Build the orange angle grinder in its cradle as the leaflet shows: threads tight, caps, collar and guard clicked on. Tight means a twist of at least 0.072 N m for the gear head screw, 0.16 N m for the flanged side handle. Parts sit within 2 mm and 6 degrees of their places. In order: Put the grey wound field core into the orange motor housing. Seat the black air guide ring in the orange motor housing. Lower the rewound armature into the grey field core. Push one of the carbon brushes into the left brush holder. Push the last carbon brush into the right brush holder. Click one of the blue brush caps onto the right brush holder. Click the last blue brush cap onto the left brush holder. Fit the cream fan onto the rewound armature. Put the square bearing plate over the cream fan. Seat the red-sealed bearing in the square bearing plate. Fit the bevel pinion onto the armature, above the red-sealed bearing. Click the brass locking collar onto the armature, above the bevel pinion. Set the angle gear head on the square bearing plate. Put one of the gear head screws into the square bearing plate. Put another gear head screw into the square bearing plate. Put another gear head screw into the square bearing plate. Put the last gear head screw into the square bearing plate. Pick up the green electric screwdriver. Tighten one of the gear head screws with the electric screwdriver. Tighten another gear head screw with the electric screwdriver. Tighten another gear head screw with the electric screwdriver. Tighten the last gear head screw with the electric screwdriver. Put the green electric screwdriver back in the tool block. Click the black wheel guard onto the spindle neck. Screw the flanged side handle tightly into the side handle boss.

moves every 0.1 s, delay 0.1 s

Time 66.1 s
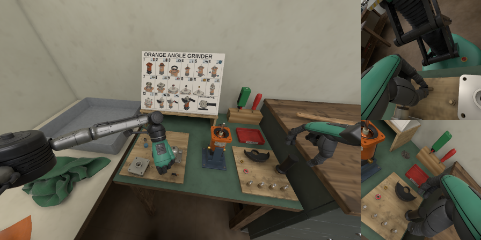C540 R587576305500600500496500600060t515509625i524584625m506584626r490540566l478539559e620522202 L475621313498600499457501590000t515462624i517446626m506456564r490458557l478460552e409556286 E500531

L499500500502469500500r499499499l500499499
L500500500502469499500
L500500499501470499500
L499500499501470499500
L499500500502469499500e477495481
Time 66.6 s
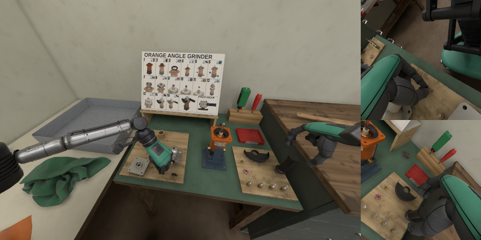C540 R587576305500600500496500600060t515509625i524584625m506584626r490540566l478539559e620522202 L475621313499600500415499552000t515462624i517446626m506455563r490457556l478458551e396557277 E500531

L500500500502469499500
L500499500502469499500
L500500499502470498500
L500500499502471498500
L500500499501472499500
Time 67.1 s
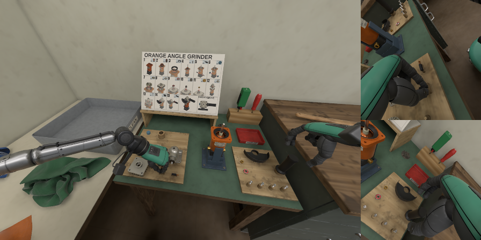C540 R587577305500600500496500600060t515509625i524584625m506584626r490540566l478539559e620522202 L475621313500600503400500498000t515462624i517446626m506455563r490457556l478458551e386554268 E500531

L500500499501473499500
L500500499501475498500e493497491
L500500499501476498500
L500500500501476499500
L501500499501474499500
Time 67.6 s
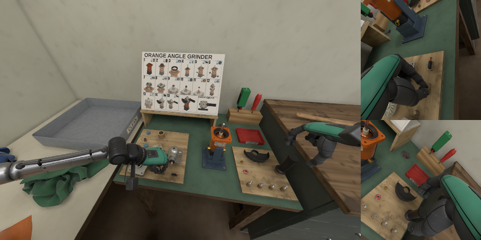C540 R587577305500600500496500600060t515509625i524584625m506584626r490540566l478539559e620522202 L475621313501600504412503453000t515462624i517446626m506455563r490457556l478458551e381553262 E500531

L500500499501471498500
L500500500501469498500
L500500500502469498500t503488496
L501499500502469498500
L501500500502470498500
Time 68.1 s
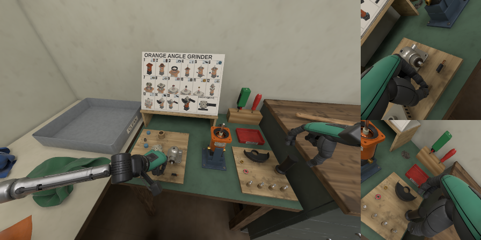C540 R587577305500600500496500600060t515509625i524584625m506584626r490540566l478539559e620522202 L475622312502600507454507412000t516462624i517446626m506455563r490457556l478458551e383563259 E500531

L501500500501474498500e513516508
L500500500501478498500
L500500500501482499500
L500501500500487500500
L500501500500493500500
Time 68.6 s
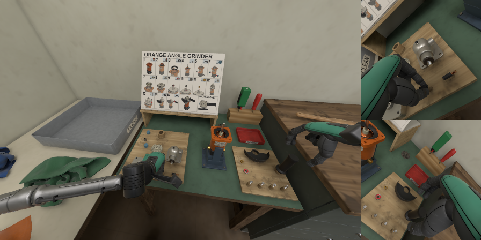C540 R587576305500600500496500600060t515509625i524584625m506584626r490540566l478539559e620522202 L475621312503600509488509401000t516462624i517446626m506455563r490457556l478458551e388569261 E500531

L500501500500497500500
L500500500
hold
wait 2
L499502499500501500500
L499503499
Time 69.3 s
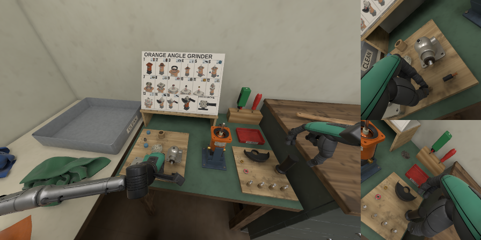C540 R587576305500600500496500600060t515509625i524584625m506584626r490540566l478539559e620522202 L475622312502600509493509401000t516462624i517446626m506455563r489457556l478458551e389570262 E500531

L499504500500501499500
L499503500
L499503500
L500503500
L501503500
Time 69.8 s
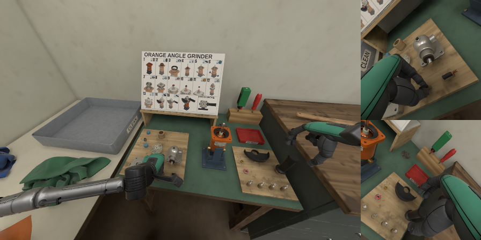C540 R587576305500600500496500600060t515509625i524584625m506584626r490540566l478539559e620522202 L475624312503600509491509401000t516462624i517446626m506455563r489457556l478458551e388570261 E500531

hold
hold
L500500500
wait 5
Lt501494498i501506498
Lt500499500i500501500
Lt500501500i500499500
Lt500501500i500499500
Lt500502500i500498500
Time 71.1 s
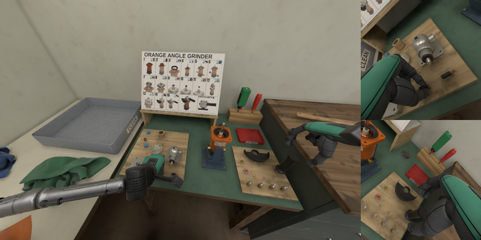C540 R587576305500600500496500600060t515509625i524584625m506584626r490540566l478539559e620522202 L475624312503600509491509401000t515464625i516445626m506455563r489457556l478458551e389571261 E500531

Lt500503500i499497500
hold
Li500498500
hold
Lt501501500
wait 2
L500497500
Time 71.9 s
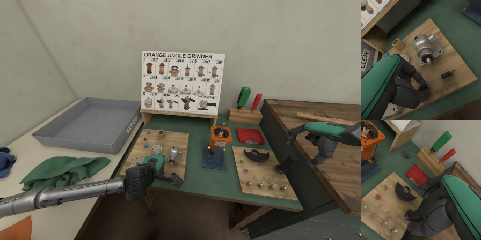C540 R587576305500600500496500600060t515509625i524584625m506584626r490540566l478539559e620522202 L475624312503600509491509401003t516467624i516442626m506455563r489457556l478458551e389571261 E500531

L500491500
L499487500499501499500t499499500i499499500m500500502r500502502l500501501
L498489500499501496500t499498500m500500504r500502506l501502505
L497492501499501492500m500501505r500502505l500501504
L495497501498502488500m500501508l501501503
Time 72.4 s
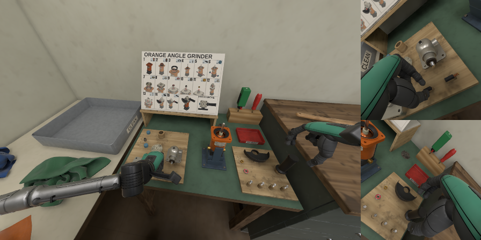C540 R587576305500600500496500600060t515509625i524584625m506584626r490540566l478539559e620522202 L474620312507599508491509401003t515466625i516441626m506455566r490460560l478460554e387569260 E500531

L494500500496503486500m500501506r500499504l500500502
L494500501496504485500m500500505r500500504
L494500501497503486500t500504500i500497499r500499503l500500502
L495501501498502489500r500500502
L497502501499501493500t500503500l501500502
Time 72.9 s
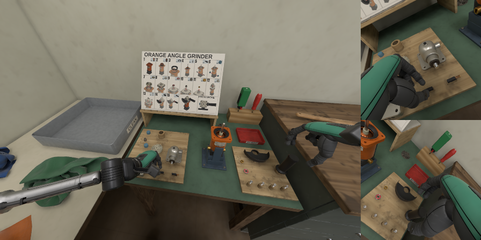C540 R587576305500600500496500600060t515509625i524584625m506584626r490540566l478539559e620522202 L473619312531595501487506401004t515467624i516440625m506456574r490459565l478460557e379562252 E500531

hold
L500500500500500499500
Ll500501501
hold
L501502499
L502507499500501500500
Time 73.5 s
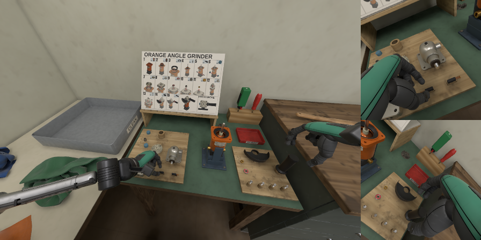C540 R587576305500600500496500600060t515509625i524584625m506584626r490540566l478539559e620522202 L472620313536593501487506401007t515469624i516438625m506456574r490460566l478461560e377561249 E500531

L502510499500502500500
L501509499
L500507500
hold
hold
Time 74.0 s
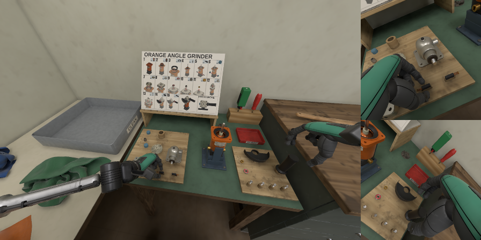C540 R587576305500600500496500600060t515509625i524584625m506584626r490540566l478539559e620522202 L473624312536593500485506401007t515469624i516438625m506456574r490460566l478461560e378563249 E500531

Lt500497500i500501501
Lt500495500i500503501
Lt500495500i500505500
Lt500495500i501507500
Lt500495500i501506500
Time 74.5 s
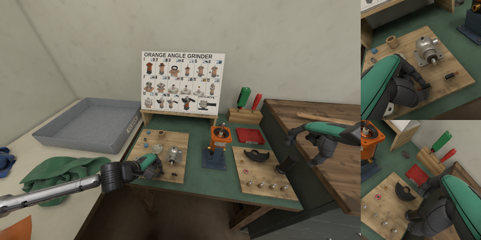C540 R587576305500600500496500600060t515509625i524584625m506584626r490540566l478539559e620522202 L473624312536593500485506401000t515464625i516442626m506456574r490460566l478461560e378563249 E500531

Lt500495500i501506500
Lt500497498i500505498
Lt500493497i501509496m500500498r500500498l501499498
Lt501487495i502511495m500500497r500500497l501499497
L500501499t502486495i502509496m500500497
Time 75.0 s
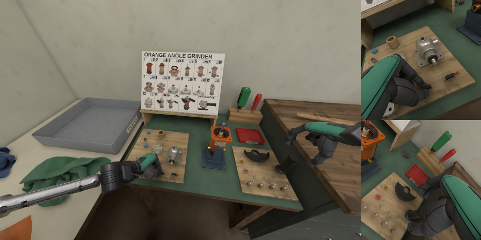C540 R587576305500600500496500600060t515509625i524584625m506584626r490540566l478539559e620522202 L473624312536593500485506401000t515464625i516448626m506456573r490459565l479461558e378563249 E500531

Li501507496m500500497r500500497l501499498
Lt502487496m500500497r500500497l501499498
Li501510495m500500497l500500498
Lm500500497r500500497l500500498
hold
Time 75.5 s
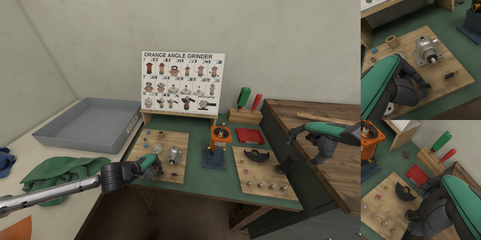C540 R587576305500600500496500600060t515509625i524584625m506584626r490540566l478539559e620522202 L473624312536593500485506401000t515461624i516445625m506456568r490460561l479460555e378563249 E500531

L500495501i502512496m500500497r500499497l500499498
L501487501
L505479503m500500497r500499498l500499498
L511474507500499500500e504496513
L521472512500498500500e512502522
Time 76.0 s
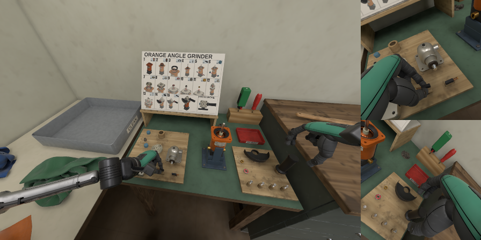C540 R587576305500600500496500600060t515509625i524584625m506584626r490540566l478539559e620522202 L474618313536593500485506401000t515461624i516446626m506456564r490459557l478459552e378562250 E500531

L532474519500497500500m500499499r500499499e523510532
L542478525500497500500e534516540
L550483528501497500500e544517543
L553489528501497499500e549515540
L551494526501497499500e550512534
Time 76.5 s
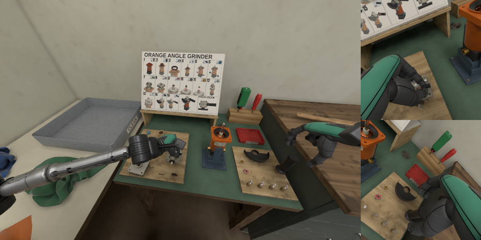C540 R587576305500600500496500600060t515509625i524584625m506584626r490540566l478539559e620522202 L495607326536593503490506401000t515461624i516446626m506455563r490458556l478458551e392567268 E500531

L546499522501498500500e547510527
L540503517501498500500e541508519
L531508510501498500500e532507511
L522510504e521506505
L513509501
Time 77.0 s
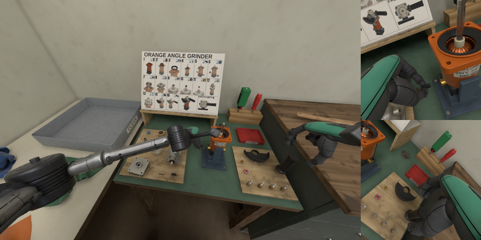C540 R587576305500600500496500600060t515509625i524584625m506584626r490540566l478539559e620522202 L516608335536593504494507400000t515461624i516446626m506455563r490458556l478458551e415572281 E500531

hold
hold
hold
hold
L501500499
L503501499501501499500
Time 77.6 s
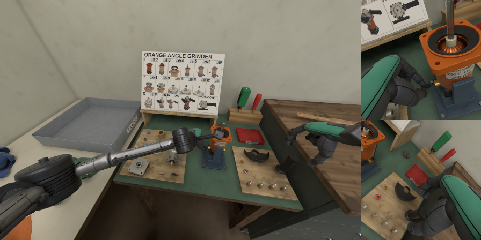C540 R587576305500600500496500600060t515509625i524584625m506584626r490540566l478539559e620522202 L519610335536593505494507400000t515461624i516446626m506455563r490458556l478458551e419573282 E500531

L504501498
L504501499500500499500
L504500499
L505499499t503489497i502511496r500499499
L505499499
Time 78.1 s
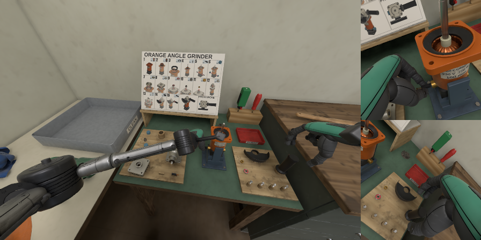C540 R587576305500600500496500600060t515509625i524584625m506584626r490540566l478539559e620522202 L521610335538593505494508401000t515461624i516446626m506455563r490458556l478458551e420574282 E500531

L504500499
L503500499
L502500499
L502500500
L501500500
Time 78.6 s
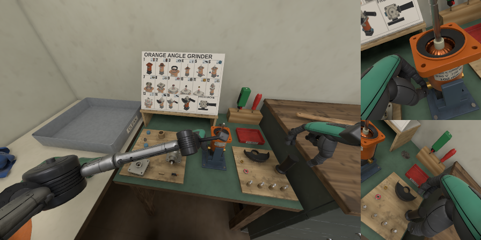C540 R587576305500600500496500600060t515509625i524584625m506584626r490540566l478539559e620522202 L523610334538593505494508401000t515461624i516446626m506455563r490457556l478458551e421574282 E500531

hold
hold
Lt501494498i501506498
Lt500499500i500501500
Lt500501500i500499500
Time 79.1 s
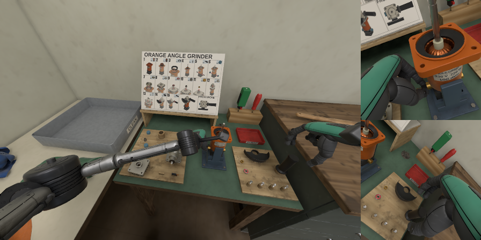C540 R587576305500600500496500600060t515509625i524584625m506584626r490540566l478539559e620522202 L523610334538593505494508401000t515462624i516445626m506455563r490457556l478458551e422574282 E500531

Lt500502500i500499500
Lt501502500i500498500
Lt501503500i500498500
Lt500505500i499495500m500500502r500501502l500501502
Lm500501506r500502506l500501503
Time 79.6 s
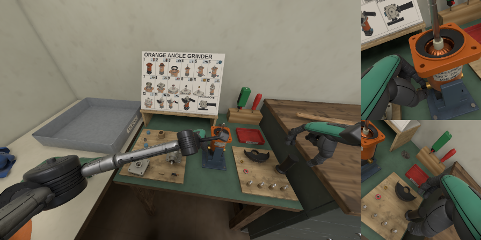C540 R587576305500600500496500600060t515509625i524584625m506584626r490540566l478539559e620522202 L523610334538593505494508401001t515465625i516443626m506455563r490457556l478458551e422574282 E500531

Lt500502500m500501504r500501505l501503504
Lm500501506r500501503l501501505
Lm500499504r500502504
Li500500499l500499503
L497500500m500500502r500501503l500500502
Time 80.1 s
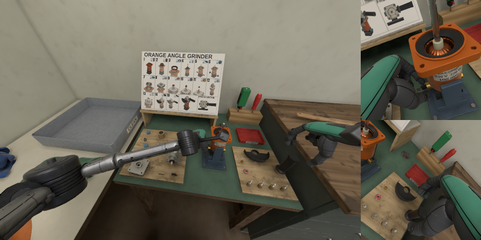C540 R587576305500600500496500600060t515509625i524584625m506584626r490540566l478539559e620522202 L523610334538593505494508401006t515468625i515438626m507456570r490460562l479461557e422574282 E500531

L491500501
L487501502m500500501r500499501
L486501502m500500502r500499501
L489500501
hold
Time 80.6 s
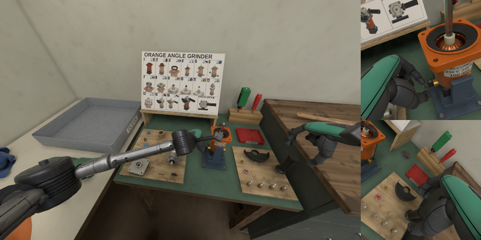C540 R587576305500600500496500600060t515509625i524584625m506584626r490540566l478539559e620522202 L518611335538593505494508401006t515468625i516439625m507455573r490460565l478461559e418574281 E500531

L499500500m500501500
Lt500497500i500501500
Lt500494500i500504501
hold
Lt500494500i501506500
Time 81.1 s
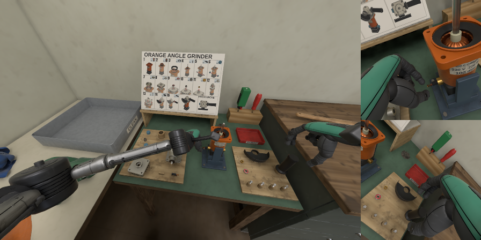C540 R587576305500600500496500600060t515509625i524584625m506584626r490540566l478539559e620522202 L517611335538593505494508401003t515466625i516439626m507457574r490460566l478461559e416574280 E500531

Lt500495499i501508499
Lt500495499
Lt500496499i501505499
L503499500t500492498i501508497m500500498r500500498l500500498
L506499499t500495498i501505498m500500497r500500497l501500497
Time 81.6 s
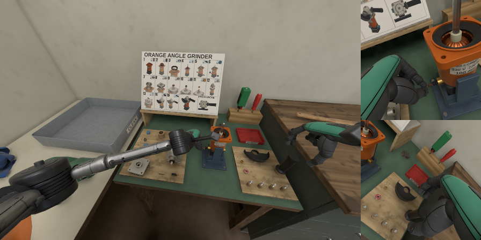C540 R587576305500600500496500600060t515509625i524584625m506584626r490540566l478539559e620522202 L517611335538593505494508401000t515459624i516447626m507457574r490460566l478461559e417574280 E500531

L508498499t500494498i501506498m500500497
L509498498t501490497i502510497m500500497r500500497l501500498
L508498499t501489496i502512495m500500497r500500497l500500498e507497504
L507499499t501489496i502512495m500500497l500500498
L505499499t501488496m500500497r500500497l500499498
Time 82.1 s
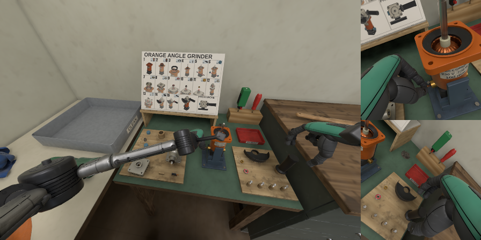C540 R587576305500600500496500600060t515509625i524584625m506584626r490540566l478539559e620522202 L521610334538593505494508401000t515458624i517448626m507456569r491460561l479461555e420574282 E500531

Lm500500497l500499498
Lt501492497i501508497m500500497r499499497l500499498
Lt501495498i501505498m500499498r499499499
Lm500499500r499498500
Rt500498500i499503500m500497498 Lt501495499r500499501l500500501
Rt500492501i497510501m499479490 Lm500500502
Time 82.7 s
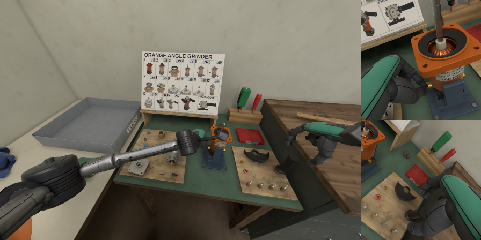C540 R587576305500600500496500600060t515509625i524584625m506584626r490540566l478539559e620522202 L522610334538593505494508401000t515458624i517447625m507456565r490459558l478459552e421574282 E500531

Rt500485500i494517500m499465472 Lr500500501
Rt500483498i494516498m500467457
Rt500487498i495510498m501482466
hold
Rm501498493
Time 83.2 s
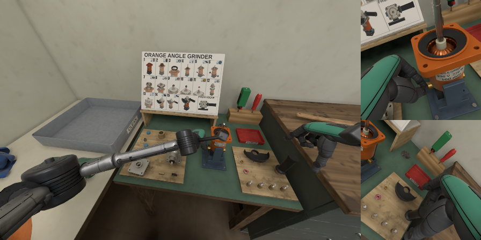C540 R587576305500600500496500600068t515490624i517603625m506544583r490540566l478539559e620522202 L522610334538593505494508401000t515458624i517447625m507456566r490458559l478459553e421574282 E500531

Rm500500495 Lt501496498l501500501
Rm500501496
hold
Lt501495499
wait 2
Rt500505501i499496501
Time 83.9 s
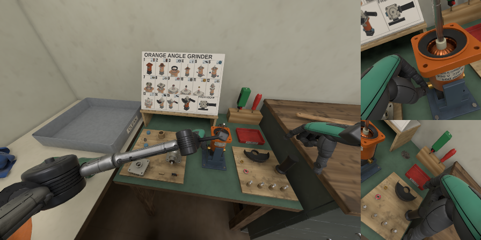C540 R587576305500600500496500600072t515488623i516605624m506544574r490540566l478539559e620522202 L522610334538593505494508401000t515458624i517447625m507456566r490458559l479459554e421574282 E500531

Rt500511502i499487502
Rt500516501i500483501
Rt500513500i500486500
Rt500510500i500489500
Rt500510500i500488500
